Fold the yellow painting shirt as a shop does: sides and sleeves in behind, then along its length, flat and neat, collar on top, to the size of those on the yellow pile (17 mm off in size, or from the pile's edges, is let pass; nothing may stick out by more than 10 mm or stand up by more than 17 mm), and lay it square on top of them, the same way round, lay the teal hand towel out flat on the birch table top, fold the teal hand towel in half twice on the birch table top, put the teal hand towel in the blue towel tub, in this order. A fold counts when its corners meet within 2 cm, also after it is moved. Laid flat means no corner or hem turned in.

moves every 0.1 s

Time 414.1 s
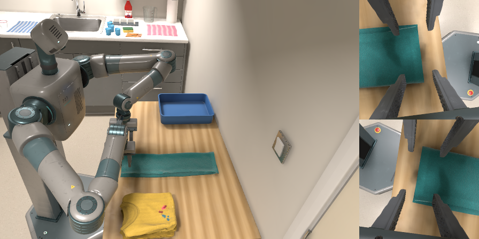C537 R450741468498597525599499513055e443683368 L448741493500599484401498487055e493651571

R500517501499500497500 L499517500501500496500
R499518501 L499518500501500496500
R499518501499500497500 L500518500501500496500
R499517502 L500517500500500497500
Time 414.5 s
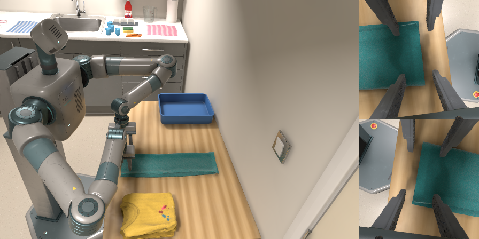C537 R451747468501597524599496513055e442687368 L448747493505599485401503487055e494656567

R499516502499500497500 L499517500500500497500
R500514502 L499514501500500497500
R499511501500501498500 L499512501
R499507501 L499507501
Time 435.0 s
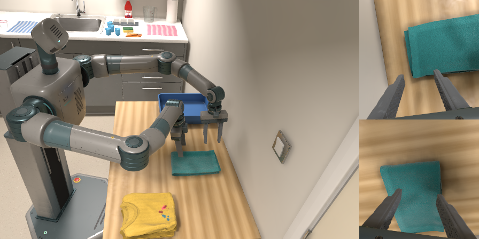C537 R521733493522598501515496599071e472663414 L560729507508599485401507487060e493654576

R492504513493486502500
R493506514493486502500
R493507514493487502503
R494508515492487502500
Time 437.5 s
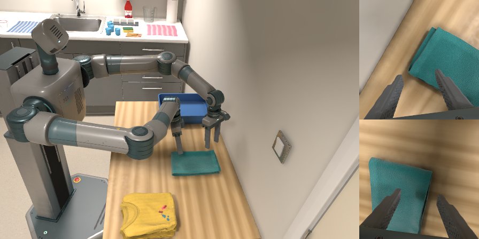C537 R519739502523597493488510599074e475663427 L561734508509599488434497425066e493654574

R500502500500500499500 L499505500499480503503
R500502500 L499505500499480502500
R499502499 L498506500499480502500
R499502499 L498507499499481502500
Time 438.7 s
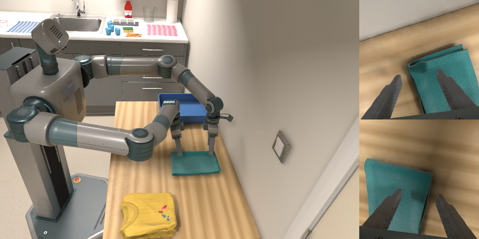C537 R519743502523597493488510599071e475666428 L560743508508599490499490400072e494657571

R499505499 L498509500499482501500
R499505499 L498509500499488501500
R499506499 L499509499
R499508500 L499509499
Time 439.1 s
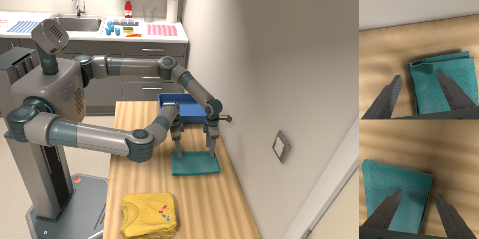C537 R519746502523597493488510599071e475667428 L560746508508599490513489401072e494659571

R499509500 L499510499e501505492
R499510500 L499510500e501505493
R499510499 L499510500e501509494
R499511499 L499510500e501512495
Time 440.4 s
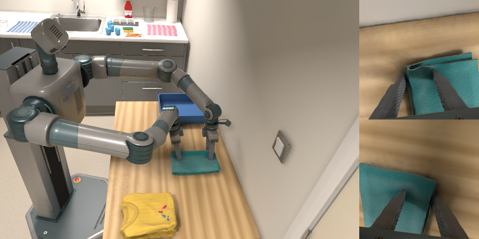C537 R519752501524597491488512599055e475671429 L561753507509599489513488402056e494663570

R500501494498500500492 L499502494498500500490
R500501493498501500500 L499502493498500500490
R500501494498501500493 L499502494499500500495
R500500493498500500500 L500501494498500499500
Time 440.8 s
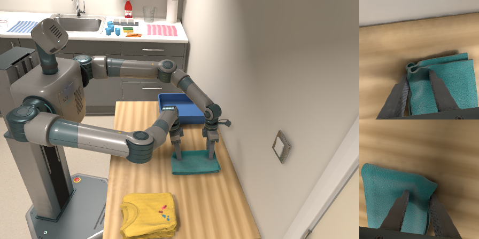C537 R519752500524596489489515598040e475670429 L561753505509599486513485402041e494663570

R500500493498500500493 L500501494498500499492
R500500493497500499500 L499501494497500499500
R500501493496501499493 L499502494497500500493
R500501493496501499500 L499501494496500500500
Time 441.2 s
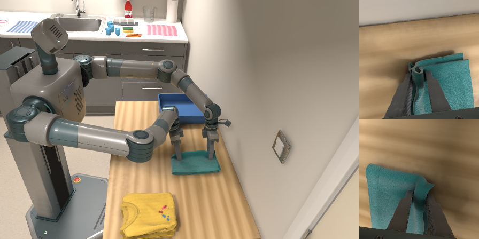C537 R519752498525596485489518598027e475669429 L561752503510598482513481403027e494664571

R500500493496501500492 L500502494496500500492
R501500493496501500500 L500501494496500499500
R501500493496501500490 L500502494496500499490
R500500493496500499490 L499501494496500499490
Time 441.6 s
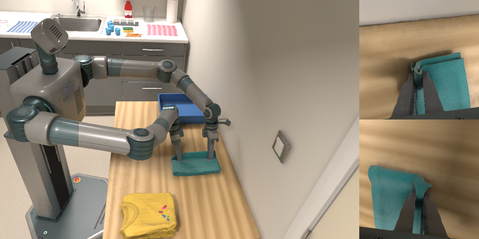C537 R520752496525595480490523597014e475669431 L561752502510597478512476404014e494665573

R500500494496500499500 L499502494
R499500495 L499502495498501500500
hold
R499501497500500500508 L499502498500500500496
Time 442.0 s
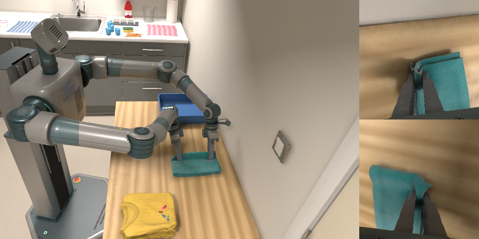C537 R520752495526594478490526596014e475668432 L561752501510596475512474404013e494666574

R499501497500500500490 L499502499500500500490
hold
R499500498500500501493 L498503499500500500495
R499501498500500501494 L498503500500500500495
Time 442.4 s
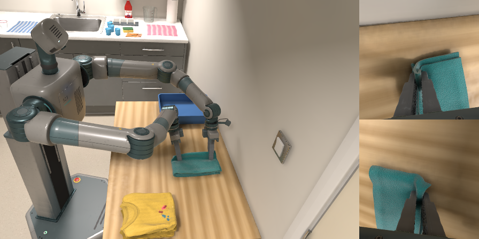C537 R520752495526594478490525596011e475668432 L561752501511596475512474404010e494666574

R499501498500501500494 L498503500500500500495
R499501498500501500494
hold
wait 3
R499497498 L498499499501500500500
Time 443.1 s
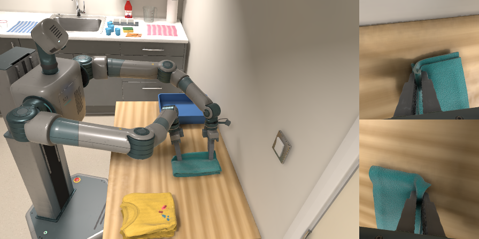C537 R520752495526594478490525596011e475668432 L561752501511596474512473404010e494666574

R499493497 L498495499502500500500
R499489497501500500500 L499491498
R499487497 L499488498502500501500
R499485498502499500500 L499485498
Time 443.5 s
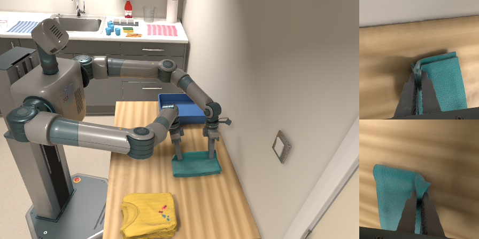C537 R520748494526594479490524597010e475666430 L561749500510597476512475404009e494664573

R499484498e500497496 L499483498502500500500e501490491
R499483498502500501500e500492494 L499482498e501489492
R499483497e501493495 L499482497
R499483497e499492496 L499482496501500500500
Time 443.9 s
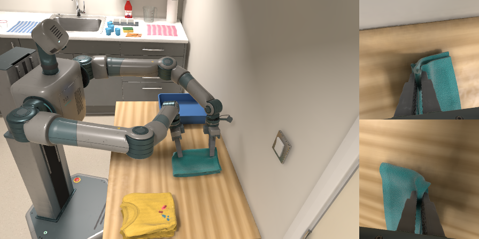C537 R520743494525595481490522597010e475663428 L561743499510597478512477403009e494660572

R499482498502501500500e499491494 L499481496502501500500
R499481498502502500500e499492494 L499481495502502500500
R499480497502502500500e499492494 L499480495502502500500
R498480496502502501500e499492494 L499479494502502500500
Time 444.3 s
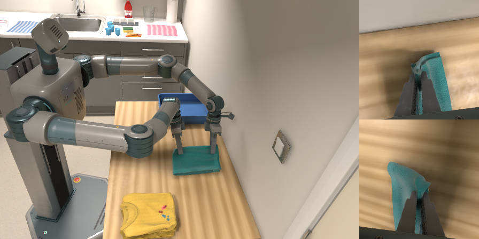C537 R520737493525595482492520598010e475660426 L561737498510598480510479403009e494656570

R498479496502502500500 L498479494503502500500
R498478497503502500500 L498478493503503500500
R498478498503502500500 L498478493503503500500
R498478498502502501500 L499477494502503500500
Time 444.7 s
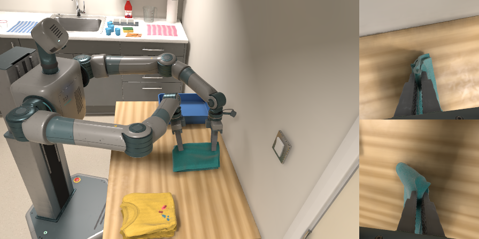C537 R520730492524596485494517598010e474656423 L561730496509598483507483402009e494652566

R498478499502503501500 L498477495502502500500
R498477499502503500500 L498478496502503500500
R497478500501504500500 L498478496502504500500
R497478500501504500500 L498478496501505500500
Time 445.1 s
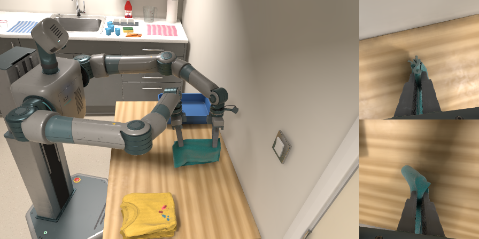C537 R519722492523596486497515599010e473652422 L561722494508599485504484401009e493648563

R497478501500505500500 L497478496501505500500
R498478501500505500500 L497478496500505500500
R497478501500505500500 L497478496500505500500
R497478502500504500500 L497477496501505500500
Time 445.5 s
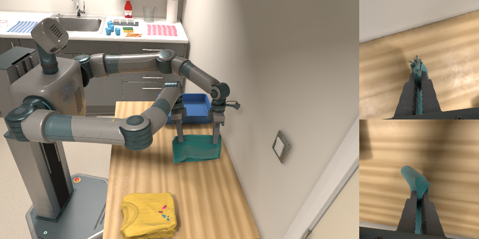C537 R519715492522596485503515599010e473648423 L561715493507599484498485401009e493645562

R497477502500504500500 L496477496501505500500
R497477503500504500500 L496477496501505499500
R496478504501505500500 L496478497500505499500
R497478504501505499500 L496478497500505500500e497490490
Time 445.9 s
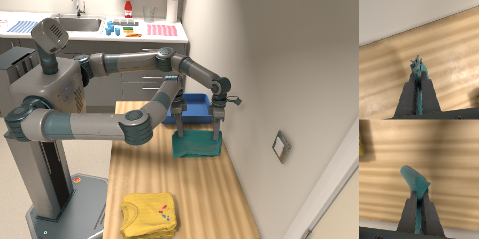C537 R518707494521596484508515599010e473643425 L560708492506599485493485401009e492642560

R497477504500505499500 L496477497500505500500
R496477505500505500500 L496477497501505500500
R496476505500505500500 L496476498501505500500
R496477505501505500500 L496477498501505500500
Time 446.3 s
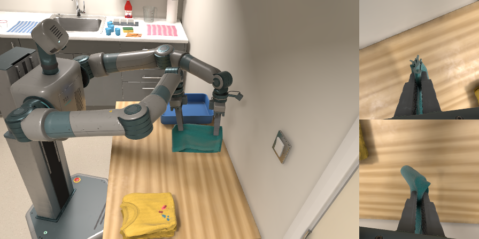C537 R517700495521596483514514598010e472639428 L559700491505599485488486402009e491638558

R496478506501504500500 L496478498500505500500
R497484504 L496485498
L497491499
R498498500500501500500
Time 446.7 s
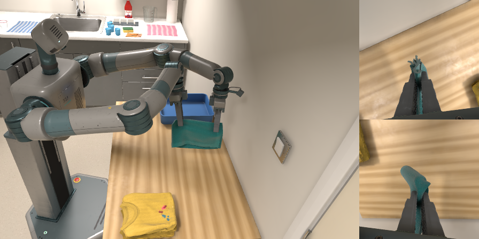C537 R517695497520596483516514598010e472636429 L558695491505599485484486402009e491635557

R499499500
hold
hold
hold
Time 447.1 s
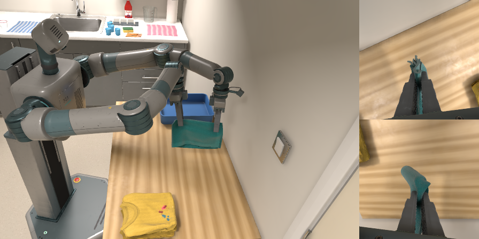C537 R517695497520596483517514598010e472636430 L558695491504599485484486402009e490635557

hold
hold
hold
hold
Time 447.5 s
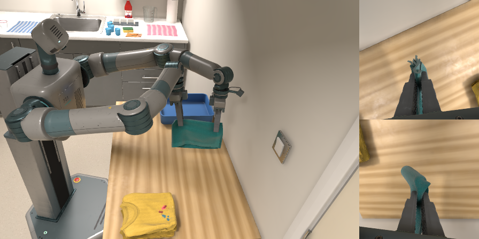C537 R517695497520596483517514598010e472636430 L558695491504599485484486402009e490635557

hold
hold
hold
hold
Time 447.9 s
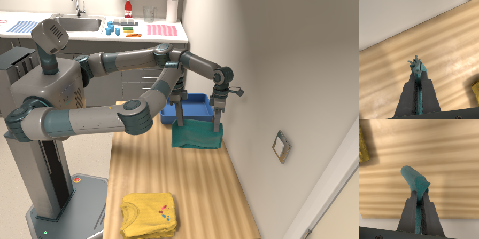C537 R517695497520596483517514598010e472636430 L558695491504599485484486402009e490635557

hold
hold
hold
hold
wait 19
